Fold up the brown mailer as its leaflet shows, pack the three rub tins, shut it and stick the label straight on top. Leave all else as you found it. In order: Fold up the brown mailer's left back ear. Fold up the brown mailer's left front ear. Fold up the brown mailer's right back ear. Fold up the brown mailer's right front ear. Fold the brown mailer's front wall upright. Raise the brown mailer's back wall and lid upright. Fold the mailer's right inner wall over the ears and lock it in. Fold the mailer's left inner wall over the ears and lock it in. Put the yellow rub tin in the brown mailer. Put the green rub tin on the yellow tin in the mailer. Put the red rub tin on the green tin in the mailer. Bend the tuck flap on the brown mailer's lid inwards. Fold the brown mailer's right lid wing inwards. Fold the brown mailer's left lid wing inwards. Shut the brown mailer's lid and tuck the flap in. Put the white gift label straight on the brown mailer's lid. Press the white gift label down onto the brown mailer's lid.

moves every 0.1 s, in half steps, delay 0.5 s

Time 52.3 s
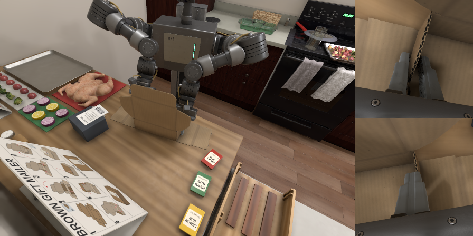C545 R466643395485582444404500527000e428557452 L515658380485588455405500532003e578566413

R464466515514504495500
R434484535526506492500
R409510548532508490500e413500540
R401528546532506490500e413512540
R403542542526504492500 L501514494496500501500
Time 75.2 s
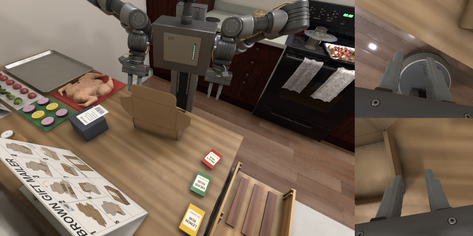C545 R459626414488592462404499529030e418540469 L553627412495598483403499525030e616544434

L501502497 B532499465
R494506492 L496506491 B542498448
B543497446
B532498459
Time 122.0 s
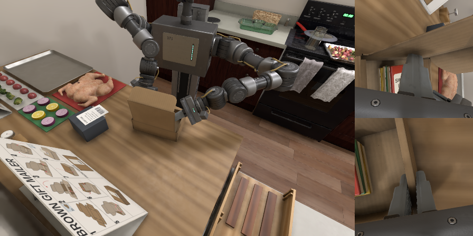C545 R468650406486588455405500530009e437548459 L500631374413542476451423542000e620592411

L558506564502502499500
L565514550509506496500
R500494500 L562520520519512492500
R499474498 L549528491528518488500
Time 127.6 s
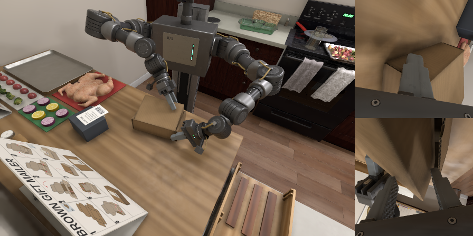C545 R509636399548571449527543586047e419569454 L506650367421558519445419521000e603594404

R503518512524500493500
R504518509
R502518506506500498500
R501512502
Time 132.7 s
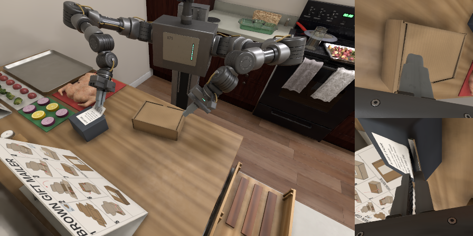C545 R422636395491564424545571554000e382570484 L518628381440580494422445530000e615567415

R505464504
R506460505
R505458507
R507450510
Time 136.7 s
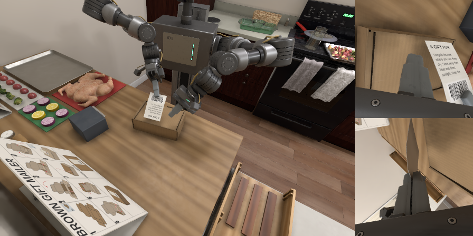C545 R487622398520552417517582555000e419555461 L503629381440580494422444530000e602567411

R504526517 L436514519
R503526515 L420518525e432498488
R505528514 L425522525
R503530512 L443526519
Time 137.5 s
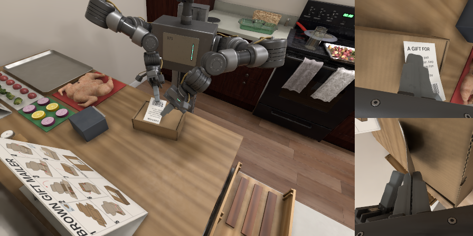C545 R488631403519551416516582554000e424558457 L490632384441580494422445530000e589567408

L501516502
hold
hold
R500496500
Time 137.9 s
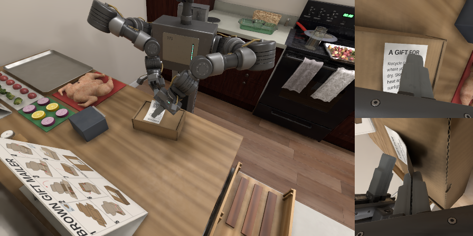C545 R489637404519552417516582555000e426561455 L484639386440580494422445530000e585571406

R500494500501500502512
R498494501
hold
hold
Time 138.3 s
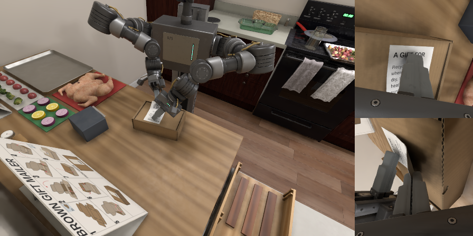C545 R489637404519552416516582554000e426562455 L484641386440580494423444530000e586572406

R500498500
R498492511
R494484526
R489474534
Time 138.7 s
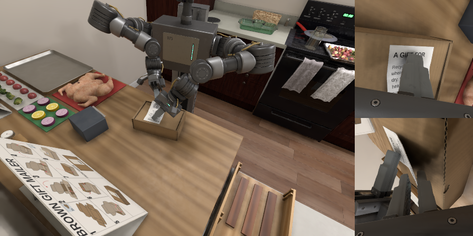C545 R488636405519552417515582555012e426560455 L484641386440580494423444530000e586572406

R484468533 L501506502
R470454527 L501496502
R458442524e443454555 L502484506
R455440519e434460559 L510482537
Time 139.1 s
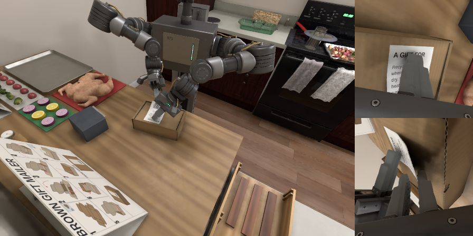C545 R488635406519552417516582555012e427558456 L484641386440580494423444530000e586572406

R464452518e444472550 L517488564
R482472510e468486527 L517510556
Re490494510 L509524523
L504524502
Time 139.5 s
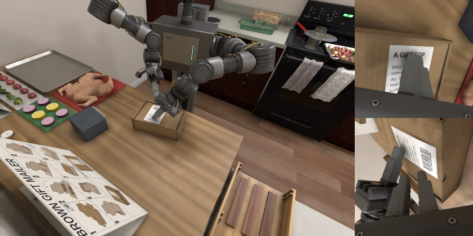C545 R484628412519552417515582555012e422549463 L484640386440580494423444530000e586571406

L501512497
R498500501 L500494500
L502484506
L511482534
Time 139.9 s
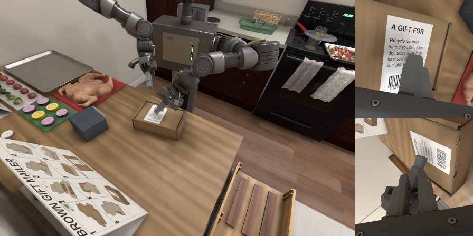C545 R478620415519552417515582555012e415545470 L487639396440580494422445530000e589571407

L520490561
L517508554
L506524527e501506497
L499524503
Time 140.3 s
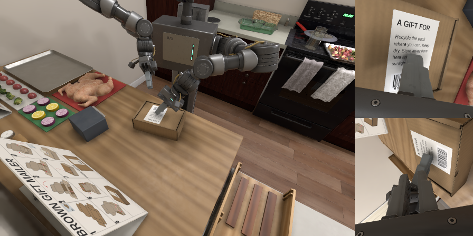C545 R478620415519552417516582555012e415545470 L487640396440580494423444530000e589570407

L499512498
hold
hold
hold
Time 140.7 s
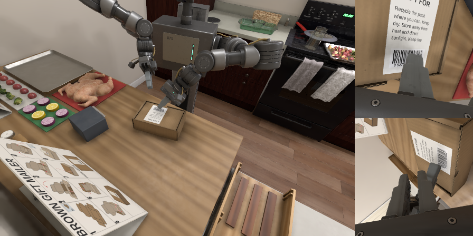C545 R478620415519552417515582555012e415545470 L490640405440580493422444530000e592570407

hold
hold
R499500498
hold
hold
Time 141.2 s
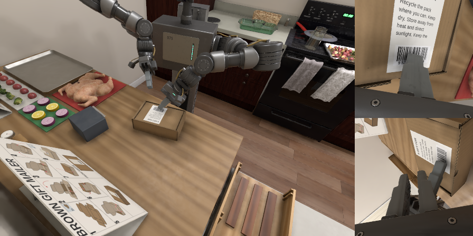C545 R478620415519552417515582555012e415545470 L490641405440580494423444530000e592570407

R499500498
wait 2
R486492505500500500540 L501494497
R470480509500500500540 L502478499499500498540
R448464516499500498540 L503454498499500498540
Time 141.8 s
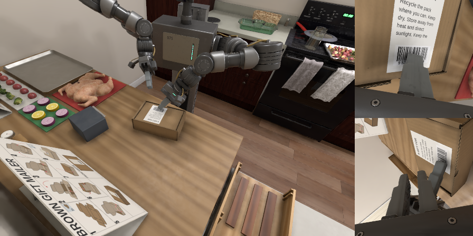C545 R478620415519552417515582555012e415545470 L490641405440580494423444530000e592570407

R437454521499500498540 L512438499500500500540
R443458519500500500538 L541444489500500500540
R457470512 L573462479500500500540
R481486504 L593476470500500500540e590496526
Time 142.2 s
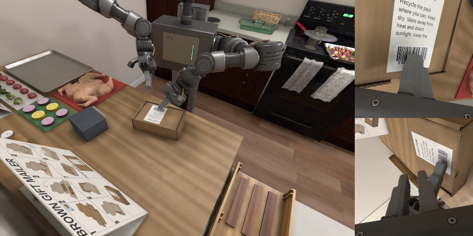C545 R475618415519552417515582555027e411545473 L490640404440580494423444530000e592569408

R496494501 L600480468500500500526e593500531
L596480471e590504533
L593480473e584508535
L584482477e573508533
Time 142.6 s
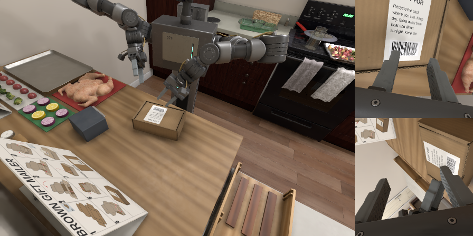C545 R464611419519552417516582555080e396547485 L497630403440580493422445530053e600564411

L570486479e558508528
L543492488
hold
L500500500
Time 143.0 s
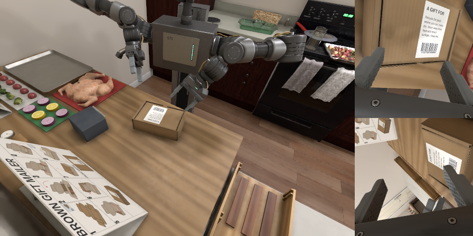C545 R463610419519552417516582555080e395547486 L516626397440580493423445530079e618565418

R497500499
hold
hold
hold
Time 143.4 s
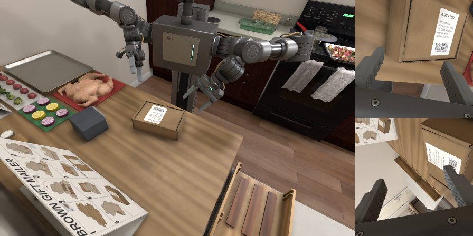C545 R463610419519552417516582555080e395547486 L526624394440580493423444530079e626566422

L500500500
hold
hold
hold
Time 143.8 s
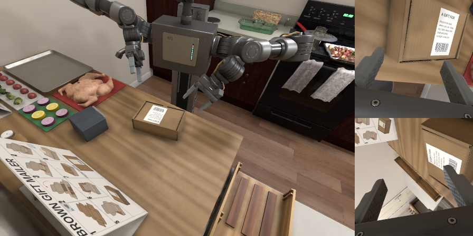C545 R463610419519552417516582555080e395547486 L526624394440580493422445530079e626566421

hold
hold
hold
hold
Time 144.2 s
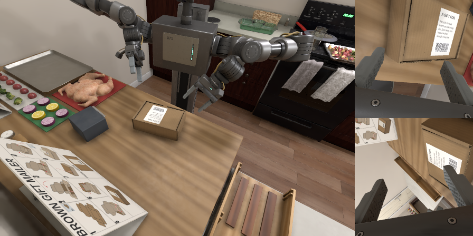C545 R463610419519552417516582555080e395547486 L526624394440580493422445530079e626566421

hold
hold
hold
hold
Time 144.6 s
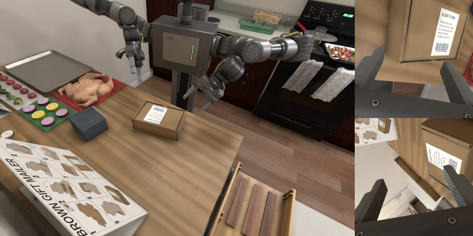C545 R463610419519552417516582555080e395547486 L526624394440580493422445530079e626566421

done
